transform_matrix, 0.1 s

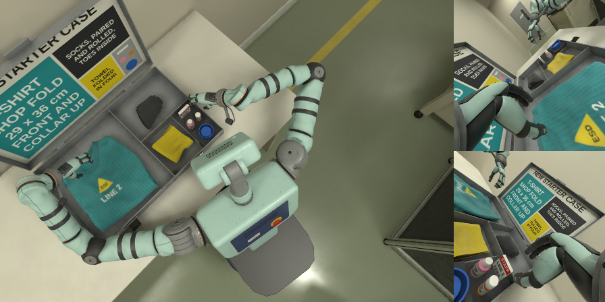R 503 -71 167, 29 25 -93, 70 61 38, 39, tips 13 13 104, 18 65 105, 3 65 106. L 530 402 169, 6 -14 -99, -40 90 -15, 47, tips 12 -10 104, 18 -69 105, 3 -70 105. Base. Camera 72 94 1220, 20 -14 -97, -57 -82 0
right matrix: -0.659 0.696 0.285 0.503 0.752 0.611 0.246 -0.071 -0.003 0.377 -0.926 0.167; gripper: 0.039; thumb: 0.013 0.013 0.104; index: 0.018 0.065 0.105; middle: 0.003 0.065 0.106
left matrix: -0.913 -0.403 0.065 0.530 -0.408 0.903 -0.136 0.402 -0.004 -0.151 -0.989 0.169; gripper: 0.047; thumb: 0.012 -0.010 0.104; index: 0.018 -0.069 0.105; middle: 0.003 -0.070 0.105
base: 0.000 0.000 0.000

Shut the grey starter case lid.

right matrix: -0.665 0.691 0.283 0.502 0.747 0.617 0.247 -0.078 -0.004 0.376 -0.927 0.166; thumb: 0.013 0.014 0.104; middle: 0.003 0.065 0.105
left matrix: -0.913 -0.403 0.064 0.530 -0.408 0.903 -0.136 0.403 -0.003 -0.151 -0.989 0.168
base: 0.002 0.009 -0.005
